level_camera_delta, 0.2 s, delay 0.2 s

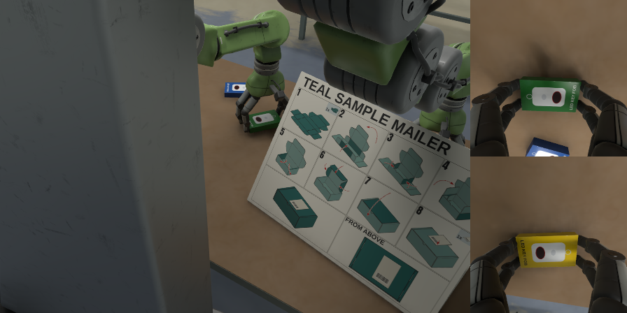R 461 693 773, 0 100 0, -95 0 31, 87, tips 18 -54 147, 18 50 147, -18 50 147, -18 -53 146. L 75 692 917, 0 100 0, -94 0 -34, 87, tips 19 54 147, 18 -49 147, -18 -50 147, -18 53 147. Base. Camera 1494, 0 67 74, 100 0 0

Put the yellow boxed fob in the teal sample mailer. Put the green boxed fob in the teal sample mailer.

R499466499500500500485t500508500i500483500m500483500r500520500 L499467499500500500485t500491501i500517500m500516500r500480500 B500500500
